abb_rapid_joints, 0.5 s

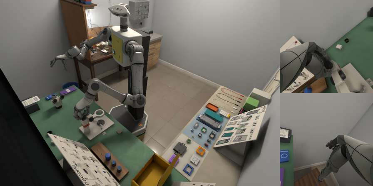R joints 29 54 -49 129 0 -92 91, 603 -278 204, 35 -3 -94, 85 -42 32, 104, tips 9 -10 133, 25 112 135, 6 113 135, -11 113 131. L joints 14 42 -4 122 26 -94 36, 580 424 192, 1 3 -100, -98 -21 -1, 35, tips 14 -25 134, 26 -76 135, 7 -76 135, -11 -44 71. Torso joints 791. Base. Camera 673 1176 956, -46 -64 -62, -84 54 7
T_ROB_R: MoveAbsJ [28.7,54.0,-48.8,129.4,0.4,-91.5,91.4], vmax, fine, tool0;
T_ROB_R: g_MoveTo 103.7;
T_ROB_R: Set_thumb [8.8,-10.0,133.1];
T_ROB_R: Set_index [24.9,112.3,134.9];
T_ROB_R: Set_middle [6.5,112.7,135.3];
T_ROB_R: Set_ring [-11.3,113.1,131.3];
T_ROB_L: MoveAbsJ [14.1,41.7,-4.1,122.0,25.6,-94.1,35.5], vmax, fine, tool0;
T_ROB_L: g_MoveTo 35.3;
T_ROB_L: Set_thumb [14.3,-24.8,134.1];
T_ROB_L: Set_index [25.6,-76.3,135.1];
T_ROB_L: Set_middle [7.0,-76.2,135.3];
T_ROB_L: Set_ring [-10.6,-43.7,71.3];
Set_torso [791.0];
Set_base [0.0,0.0,0.0];

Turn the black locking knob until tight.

T_ROB_R: MoveAbsJ [28.7,54.0,-48.8,129.5,0.4,-91.5,91.5], vmax, fine, tool0;
T_ROB_R: Set_thumb [8.8,-9.9,133.1];
T_ROB_R: Set_index [24.9,112.2,134.9];
T_ROB_R: Set_middle [6.5,112.7,135.4];
T_ROB_R: Set_ring [-11.4,113.0,131.4];
T_ROB_L: MoveAbsJ [16.0,38.5,-5.1,121.1,18.6,-100.5,45.4], vmax, fine, tool0;
T_ROB_L: g_MoveTo 12.4;
T_ROB_L: Set_thumb [14.8,-32.2,133.7];
T_ROB_L: Set_index [24.8,-70.5,135.4];
T_ROB_L: Set_middle [7.1,-68.6,134.9];
T_ROB_L: Set_ring [-10.6,-43.7,71.4];
